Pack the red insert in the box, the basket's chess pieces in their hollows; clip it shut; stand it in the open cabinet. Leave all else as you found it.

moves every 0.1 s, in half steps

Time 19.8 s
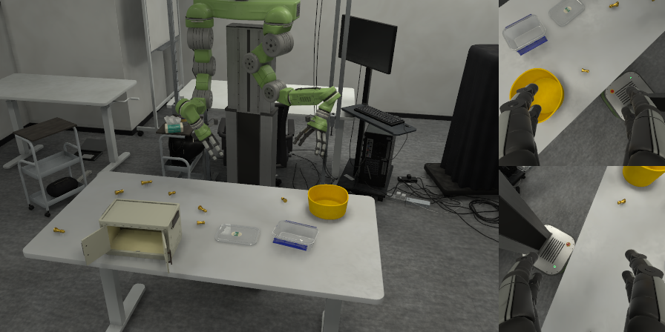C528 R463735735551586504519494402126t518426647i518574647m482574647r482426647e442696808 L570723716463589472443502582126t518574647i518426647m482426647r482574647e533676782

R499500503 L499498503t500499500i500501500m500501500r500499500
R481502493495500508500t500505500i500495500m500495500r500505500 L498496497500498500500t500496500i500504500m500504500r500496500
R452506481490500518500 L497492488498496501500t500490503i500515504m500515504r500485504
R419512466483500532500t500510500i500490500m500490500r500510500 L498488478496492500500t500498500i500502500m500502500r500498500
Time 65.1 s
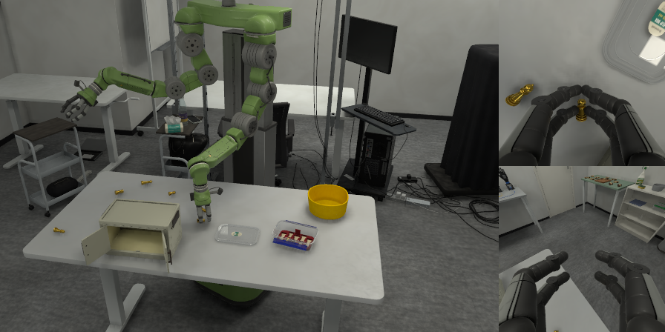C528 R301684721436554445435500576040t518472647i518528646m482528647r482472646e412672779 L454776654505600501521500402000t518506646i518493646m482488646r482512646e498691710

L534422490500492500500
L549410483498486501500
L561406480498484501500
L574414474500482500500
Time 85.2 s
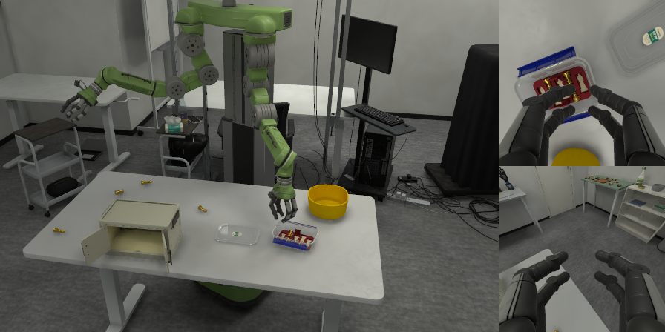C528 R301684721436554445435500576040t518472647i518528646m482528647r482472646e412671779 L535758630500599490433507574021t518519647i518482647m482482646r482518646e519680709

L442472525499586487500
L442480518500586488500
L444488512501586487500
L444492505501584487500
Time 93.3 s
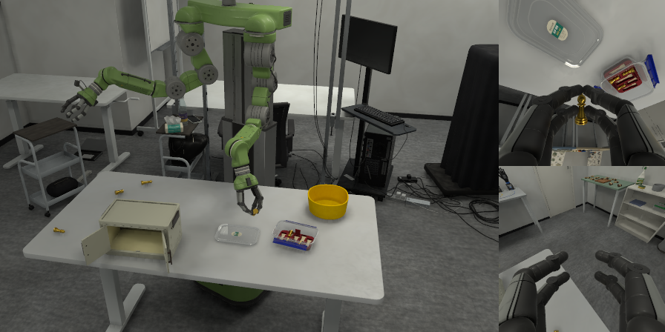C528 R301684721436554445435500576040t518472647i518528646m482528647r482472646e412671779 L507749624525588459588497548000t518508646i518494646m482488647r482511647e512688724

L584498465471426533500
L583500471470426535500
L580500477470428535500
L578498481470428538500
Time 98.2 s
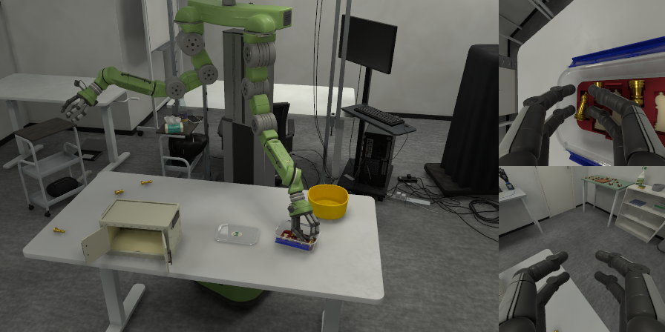C528 R301684721436554445435500576040t518472647i518528646m482528647r482472646e412671779 L561774616524579443421550535018t518517647i518483647m482482647r482517646e519694717

Lt500495500i500505500m500505500r500495500
Lt500495500i500505500
Lt500495500i500506500m500506500r500496500
Lt500495500i500506500m500506500r500495500
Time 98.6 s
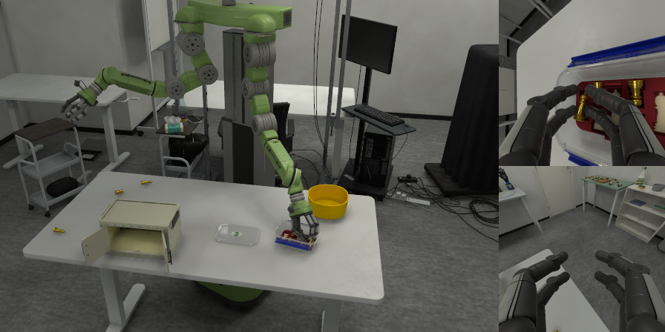C528 R301684721436554445435500576040t518472647i518528646m482528647r482472646e412671779 L561775616524579443421550535008t518511647i518488647m482487647r482512646e519694717

Lt500495500i500506500m500506500
Lt500495500i500506500m500506500r500495500
Lt500496500i500505500m500501500r500495500
Lm500500499r500495500
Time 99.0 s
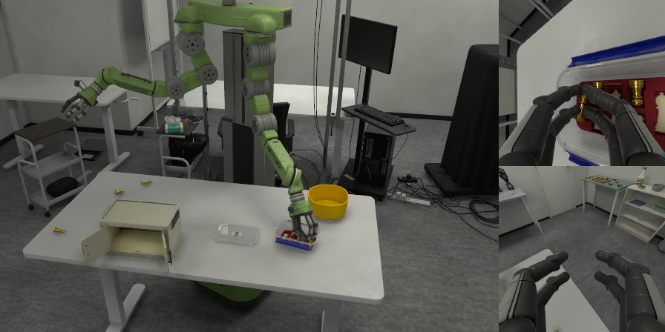C528 R301684721436554445435500576040t518472647i518528646m482528647r482472646e412671779 L561775616524579443421550535000t518506647i518493648m482491648r482508647e519694717

Lt500496498i500506497m500507497r500496498
Li500507497r500496498
Lt500495498i500508497m500509498r500496498
Lt500495498i500507497m500508497
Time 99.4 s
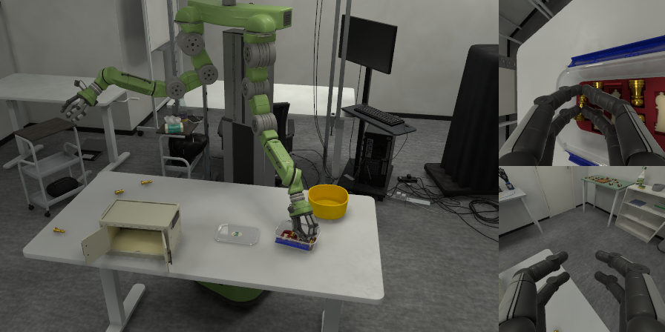C528 R301684721436554445435500576040t518472647i518528646m482528647r482472646e412671779 L561775616524579443421550535000t518506647i518494647m482492647r482506646e519694717

Lm500508497
hold
L500498500t500496498i500506497m500508497
L500496500
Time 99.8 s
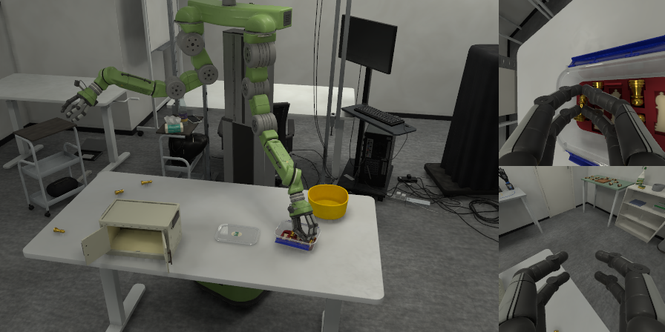C528 R301684721436554445435500576040t518472647i518528646m482528647r482472646e412671779 L561775616524579443421550535000t518506647i518494647m482493647r482507647e519694717

L497496499
L497498499
L497498499t500500498i500502498m500503498r500498498
Lt500507499i500494499m500495499r500505499
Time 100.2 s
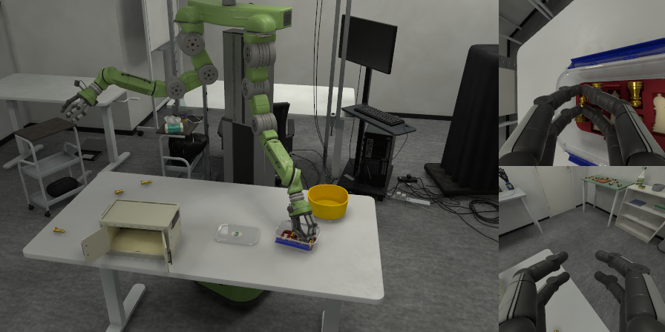C528 R301684721436554445435500576040t518472647i518528646m482528647r482472646e412671779 L560774616524579443421550535000t518506647i518494647m482494647r482507647e519694717

Lt500512500i500488500m500490500r500510500
Lm500489500
Lr500507501
hold
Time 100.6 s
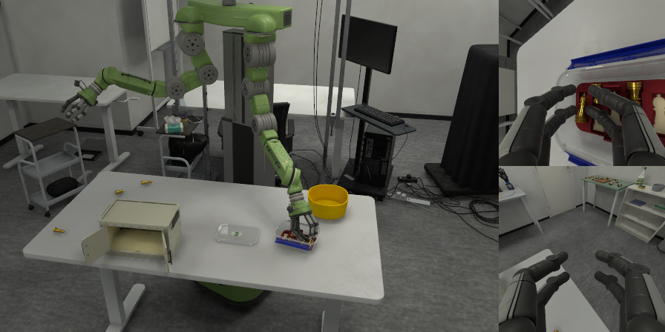C528 R301684721436554445435500576040t518472647i518528646m482528647r482472646e412671779 L560774616524579443421550535019t518518647i518483647m482484646r482516647e519694717

hold
hold
Lt500499500i500501500
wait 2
L507498503
L511498502499502498500
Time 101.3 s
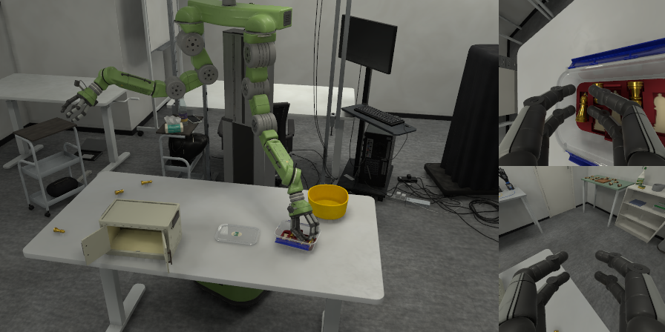C528 R301684721436554445435500576040t518472647i518528646m482528647r482472646e412671779 L561774616524579443421550535019t518517647i518483647m482483646r482517647e519694717

L511500502
L506504501
L504506502
hold
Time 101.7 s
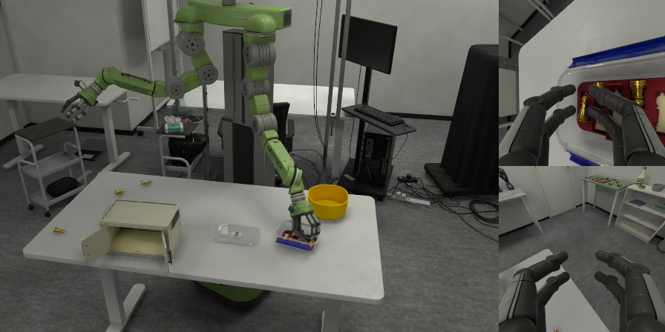C528 R301684721436554445435500576040t518472647i518528646m482528647r482472646e412671779 L561774616524578443422551536019t518517647i518483647m482483646r482516647e519694716

Lm500499501r500501500
Lt500497500i500504500m500501501r500498500
Lt500495500i500506499m500504500r500496500
Lt500495500i500506500m500505500r500496500
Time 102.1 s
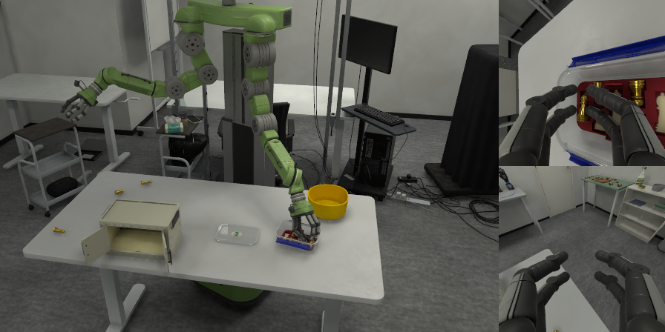C528 R301684721436554445435500576040t518472647i518528646m482528647r482472646e412671779 L562775616524578443421550536011t518514647i518487647m482485647r482514646e519694716

L501502502t500495500i500506500m500505500r500496500
Lt500495500i500505500m500505500r500496500
Lt500495500i500506500m500505500r500496500
Lt500495500i500506500m500505500r500496500
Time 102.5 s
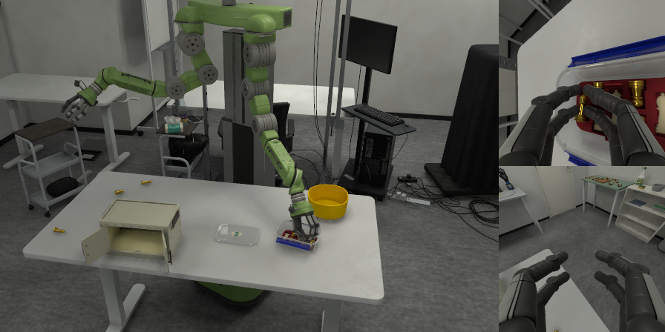C528 R301684721436554445435500576040t518472647i518528646m482528647r482472646e412671779 L562775616524578443421550536000t518508647i518493647m482491647r482510646e519694716

Lt500496500m500505500r500496500
Lm500501500r500495500
Lt500497498i500506497m500505497r500496498
Lt500496498m500506497r500496498
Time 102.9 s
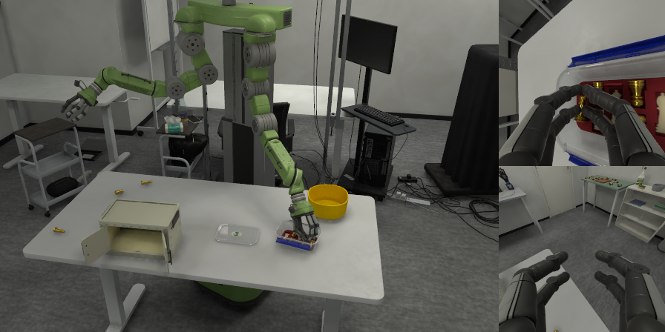C528 R301684721436554445435500576040t518472647i518528646m482528647r482472646e412671779 L562775616524578443421551536000t518507647i518494647m482492647r482507646e519694716

Lt500495498i500508497m500507498r500495498
Lm500507498r500495498
hold
hold
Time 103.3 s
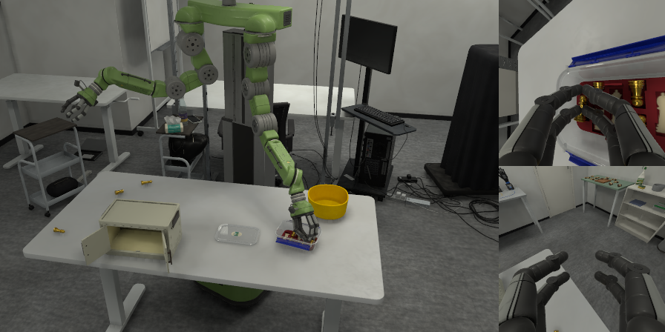C528 R301684721436554445435500576040t518472647i518528646m482528647r482472646e412671779 L562775616524578443422551536000t518506647i518494648m482493647r482507646e519694716

L501498502
Li500507497
L500496500t500496498
L500494500
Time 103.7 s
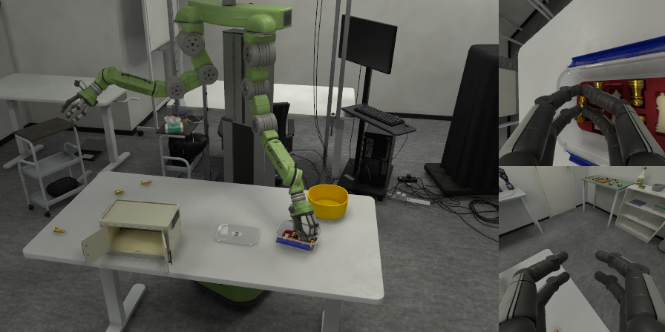C528 R301684721436554445435500576040t518472647i518528646m482528647r482472646e412671779 L562774616524578443421550536000t518506647i518494648m482493647r482507646e519694717

L499494498i500506497
L498496497
L498498497t500496498
L499500498i500505497m500505498
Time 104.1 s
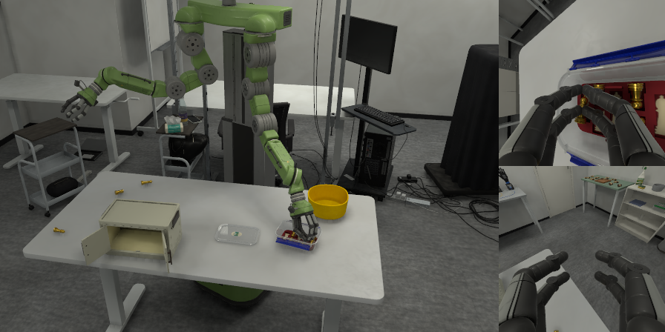C528 R301684721436554445435500576040t518472647i518528646m482528647r482472646e412671779 L561774615524578443421551536000t518506647i518494647m482494647r482507646e519694716

Lt500499498i500503497m500502498r500498498
L500500500t500505499i500495499m500496499r500504499
Lt500511500i500489500m500490500r500509500
Lt500511501i500487501m500489501r500510501
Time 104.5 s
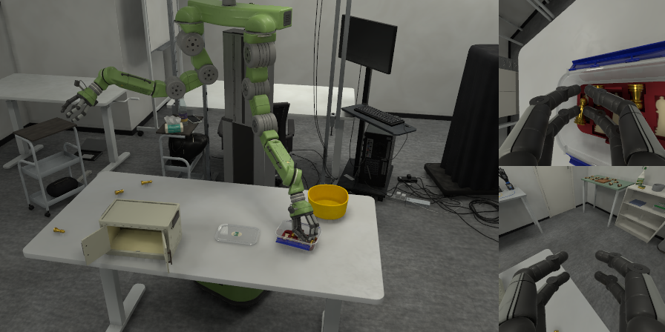C528 R301684721436554445435500576040t518472647i518528646m482528647r482472646e412671779 L561774615524578443421550536009t518514646i518488646m482489646r482512646e519694716

Li500491501
Lt500503500
hold
hold
Lt500499500
Li500501500
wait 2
L508498505
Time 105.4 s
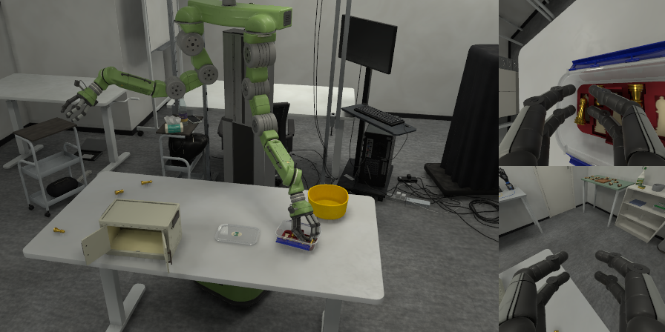C528 R301684721436554445435500576040t518472647i518528646m482528647r482472646e412671779 L561774615524578443421550536019t518517647i518483647m482483647r482517646e519694716

L513498506499500503500
L513502506
L509506504
hold
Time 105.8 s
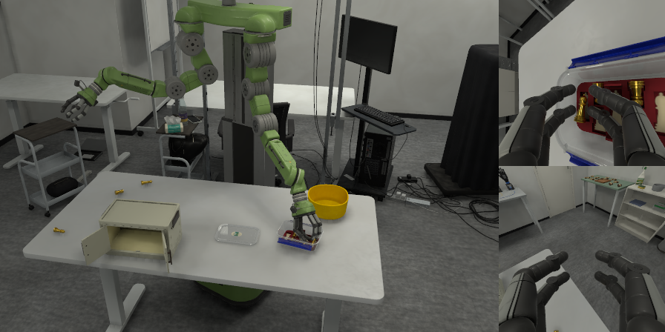C528 R301684721436554445435500576040t518472647i518528646m482528647r482472646e412671779 L563774616523578443421550536019t518517647i518483647m482483647r482516646e520694716

L503504501
Lt500497500i500504500m500503500r500499501
Lt500495500i500506500m500505500r500497501
Lt500495500m500505500r500497501
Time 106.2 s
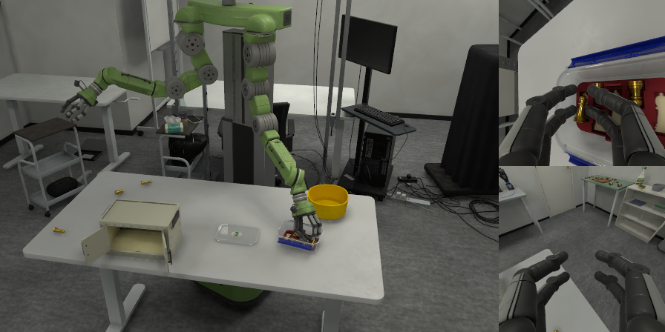C528 R301684721436554445435500576040t518472647i518528646m482528647r482472646e412671779 L563775616523579443421550536012t518514647i518486647m482486647r482513646e520694716

Lt500495500i500506500m500506500r500496501
Lt500495500i500506500m500506500r500496501
Lt500495500i500506500m500506500r500496500
Lt500495500i500506500m500506500r500495500
